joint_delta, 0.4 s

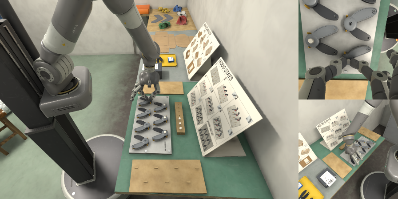R joints 26 35 34 125 -51 44 -135, 462 8 855, -10 -8 -99, -95 32 7, 6, tips 0 -15 176, 30 100 173, 0 14 178, -30 100 173. Torso joints 770. Base. Camera 307 -674 1485, 16 71 -68, 96 -27 -6

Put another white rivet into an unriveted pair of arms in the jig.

R500500500500500500499507t500497500i500500500m500504501r500500500 B500500500
